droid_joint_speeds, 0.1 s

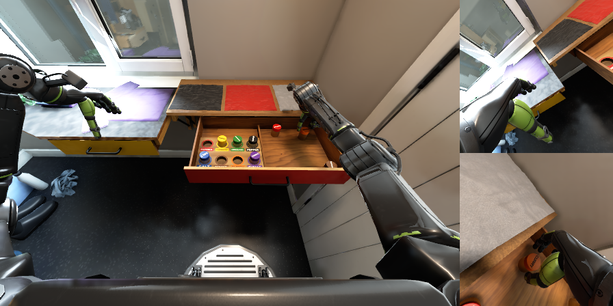R joints 69 24 -54 49 22 -93 85, 657 -357 67, 0 1 -100, 34 -94 -1, 54, tips 15 12 124, 24 81 125, 6 82 125, -10 40 66, -22 39 60. L joints 47 58 -10 108 60 -101 21, 480 383 239, 0 0 -100, -100 0 0, 96, tips 15 12 123, 21 -106 124, 4 -106 125, -13 -107 122, -28 -104 102. Torso joints 241. Base. Head 0 50. Camera 99 1 544, 64 0 -77, 0 -100 0

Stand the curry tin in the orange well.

[-0.03, -0.05, -0.01, -0.15, -0.03, 0.13, 0.00, 0.43, 0.000, 0.000, 0.000, 0.000, 0.000, 0.000, 0.000, 0.000, 0.000, 0.000, 0.000, 0.000, 0.000, 0.000, 0.000, 0.00, 0.00, 0.00, 0.00, 0.00, 0.00, 0.00, 0.00, 0.000, 0.000, 0.000, 0.000, 0.000, 0.000, 0.000, 0.000, 0.000, 0.000, 0.000, 0.000, 0.000, 0.000, 0.000, 0.000, 0.000, 0.000, 0.00, 0.00, 0.00]
